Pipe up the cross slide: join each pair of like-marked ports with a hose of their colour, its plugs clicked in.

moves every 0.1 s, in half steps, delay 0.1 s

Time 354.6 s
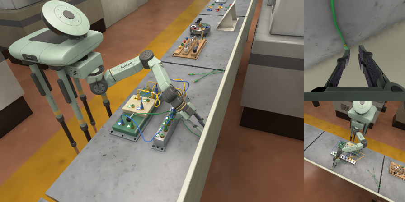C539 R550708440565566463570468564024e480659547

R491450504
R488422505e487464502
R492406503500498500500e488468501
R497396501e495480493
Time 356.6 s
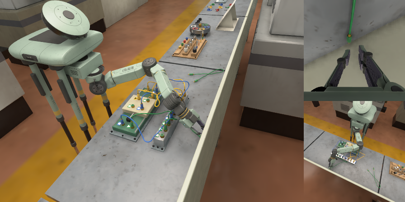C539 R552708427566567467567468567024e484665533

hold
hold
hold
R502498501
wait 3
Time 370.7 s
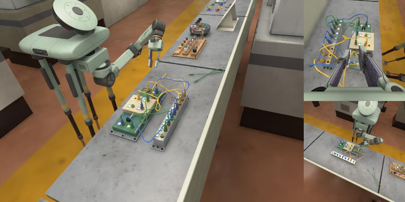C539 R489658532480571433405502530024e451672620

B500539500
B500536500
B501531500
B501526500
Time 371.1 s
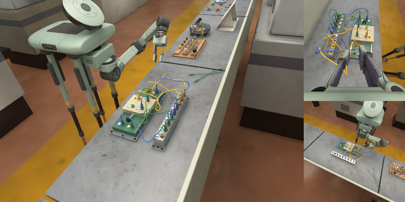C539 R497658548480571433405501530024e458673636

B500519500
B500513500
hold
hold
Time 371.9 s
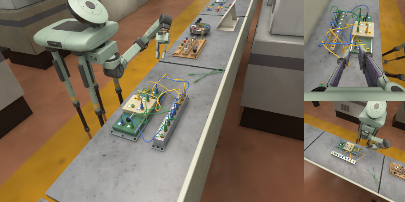C539 R501658556480571433405502530024e462673644

hold
R502502501503490511500
R505504503510480521500
R509506505512474524500
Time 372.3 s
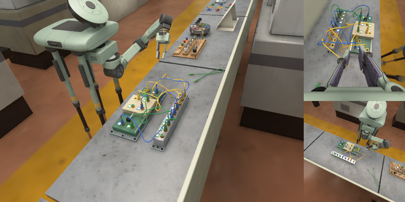C539 R501659556480572433403496525024e461672644

R510506503511474526500
R512508504511474526500
R515510506512474524500
R519514507512474524500
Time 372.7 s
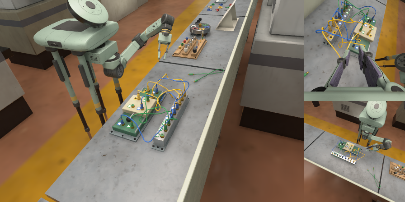C539 R503660557478573436403476505024e459666644

R521516507512474524500
R525516508512474524500
R529518509512472524500e497472494
R531520509512474524500
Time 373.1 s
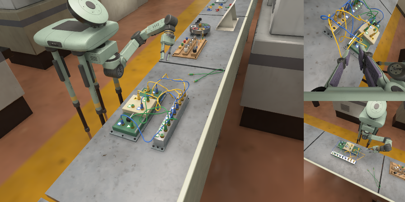C539 R509664558477575438412457481024e458660643

R536522512513472523500
R539526511513472523500
R543528513513472523500
R546528515513474523500
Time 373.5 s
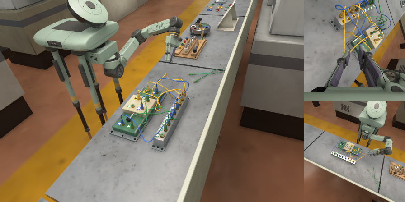C539 R518669561475576440427445460024e461656640

R548530516513472523500
R549532514514472521500
R553534516514472521500
R553532516514472521500
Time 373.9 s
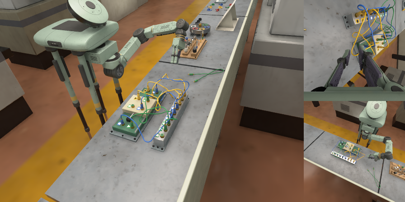C539 R528676564474578443447439441024e466654636

R553534516513472523500
R551534515514472521500
R553534516514472521500
R551532515514472521500
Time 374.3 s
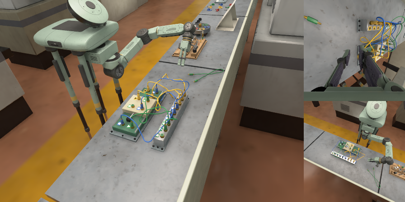C539 R538683567473579445468439428024e471654632

R547532513515472519500
R545532512517470520500
R544530511515470519500
R540528510515470519500
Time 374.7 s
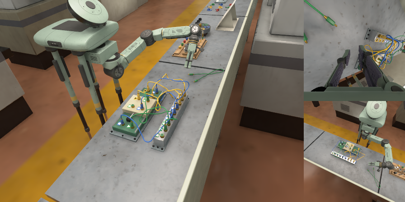C539 R550690571472580448497445417024e480655623

R536526510515472519500
R532526508515472519500
R530526507515472519500
R529524506515470519500
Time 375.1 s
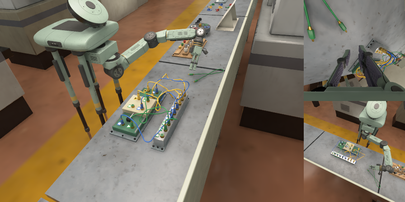C539 R556695572470581450520454413024e485656618

R524522506515470519500
R521524504516470517500
R517524502516472517500
R515524501515470519500
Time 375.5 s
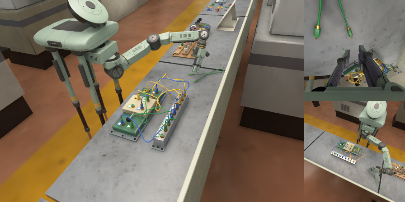C539 R561700573470583453545468416024e490658612

R513526500516472517500
R510532498511480513500
R506534497506490505500
R504524497502496501500
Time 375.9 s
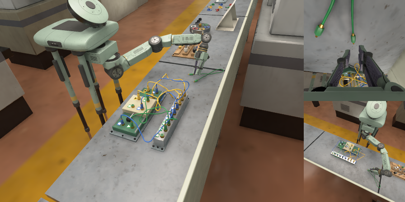C539 R564707573468583455562482423024e493661607

hold
R500500500500500500500
hold
R500500500
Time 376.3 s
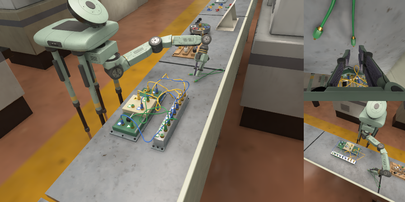C539 R564708573468584455562482424024e493662607

R500504500
R503522499497500505500
R505542498494500508500
R506546497495500506500
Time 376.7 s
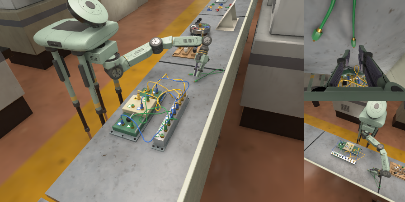C539 R564711573466582454563483424024e494663607

R502534496
R499520497
R500512500
hold
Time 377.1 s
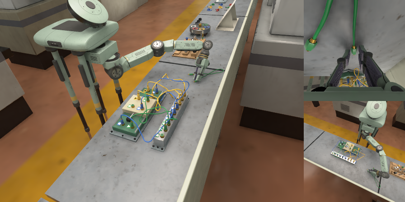C539 R565718572465581452563483424024e496668605

R500502500
R500500500500500500476
hold
hold
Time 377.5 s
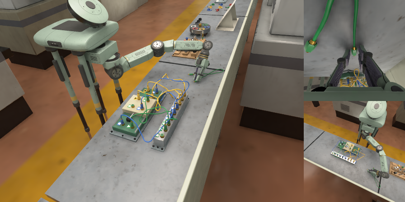C539 R565718572465581452563483424019e496669605

hold
hold
hold
hold
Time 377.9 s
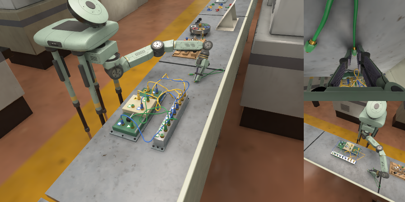C539 R565718572465581452563483424015e496669605

hold
hold
hold
R509480491497488494500
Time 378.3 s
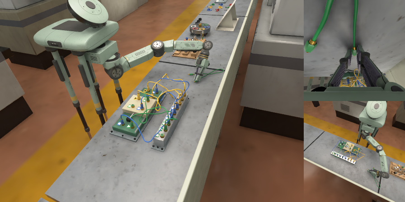C539 R565718572465581452563483424014e496669605

R517460480494476486500e470460541
R524450467490470481500
R528454456487468482500
R531466444484468483500
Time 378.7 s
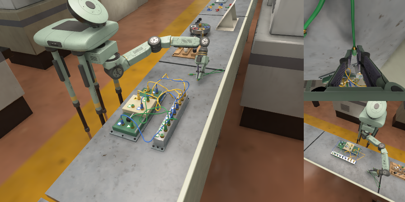C539 R569711567482581444572472437014e491663612

R532472433483466480500
R528480424482468482500
R524484415482468482500
R519490406481472484500
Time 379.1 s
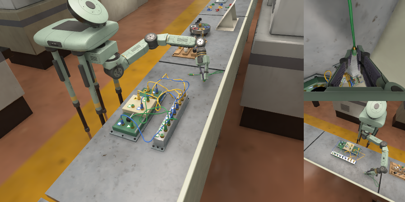C539 R575705552506574433580457459014e485659619

R513490405484476487500
R506494402490486493500
R499496398
R491496401
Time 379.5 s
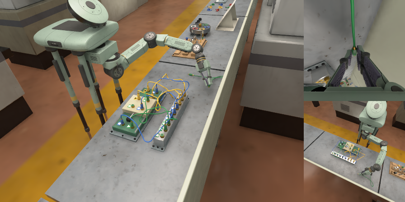C539 R577704532521567429581448474014e484657619

R481496402
R475498406
R472498407
R469498407e514488464
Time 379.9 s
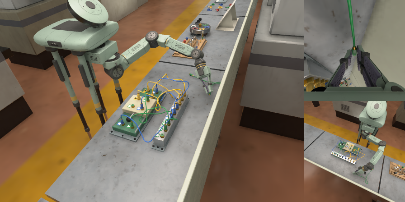C539 R572703509521567429581448475014e489651608

R466500410e517498468
R463500411e517502468
R460498412e518504466
R458498411e517502464
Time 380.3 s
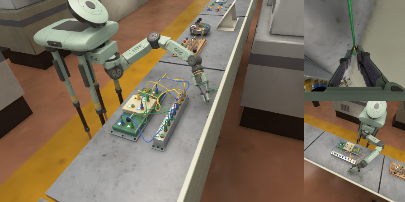C539 R565703492521567429581448475014e492651602

R459498413e517500459
R458500413e516502456
R455500413e517504455
R457500414e516504452
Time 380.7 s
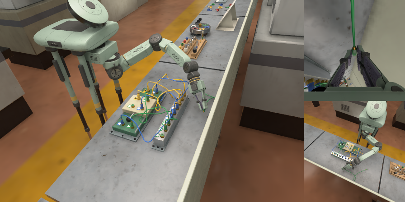C539 R556703473521567429581448474014e496651593

R456498416e515504449
R457500422e512504450
R464500434e511508456
R479500462e508510477
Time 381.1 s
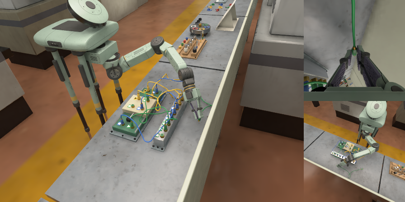C539 R546703454521567429581448474014e499653580

hold
hold
hold
hold
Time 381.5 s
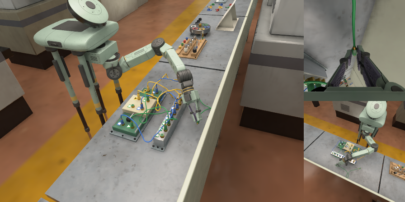C539 R545703452521567429581448475014e500653579

R503476499
R504448497
R505422496501502498500e497492496
R503412495503504495500e500498491
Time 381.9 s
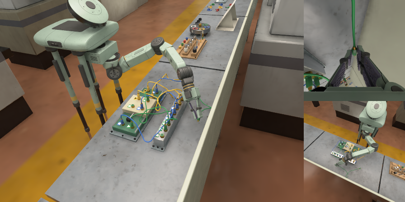C539 R546696452521567429581448474014e499652579

R504406493507508486500e502500483
R501404489511514479500e502498474
R498404487513516475500e502494465
R498408486514516473500e499492459
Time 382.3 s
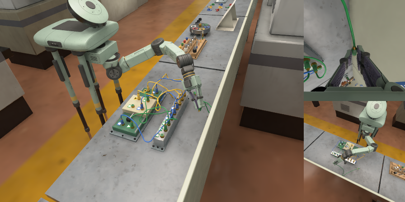C539 R546676450523569431573441465014e500651575

R496410482515518472500e494484454
R494414477515518472500e492480446
R491418473515518472500e489478443
R490428472515518472500e490488441
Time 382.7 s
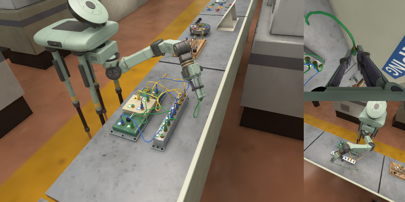C539 R545657446528571435554432449014e499648565

R485438468513518471500e493496440
R484448462513518471500e488492440
R480458456515516472500e483490437
R476466451514516473500e480492438
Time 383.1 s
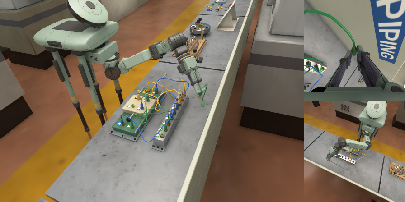C539 R542644439535571439531430436014e497646552

R470478444514518473500e481498436
R466486440515518472500e480498435
R463498433515518472500
R458504429512518472500e476502442
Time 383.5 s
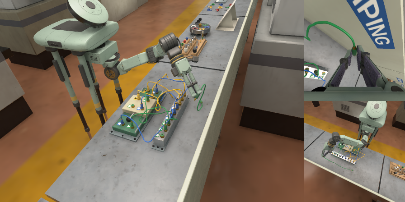C539 R534640425542570442505434425014e491645535

R457510430510516476500e479512442
R464514443509512482500
R478508468506506489500
R492502489
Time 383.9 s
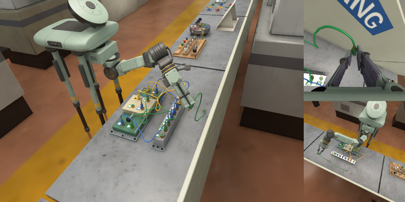C539 R527642413546568443490440421014e487646526

hold
hold
hold
hold
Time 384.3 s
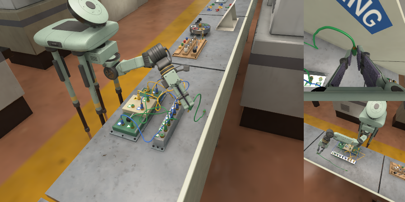C539 R527642413546568443489440421014e486646525

hold
hold
hold
hold
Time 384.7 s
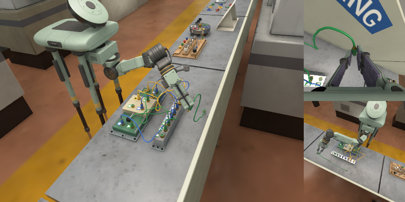C539 R527642413546568443489440421014e486646525

hold
hold
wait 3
R499476502
R497452501501500498500
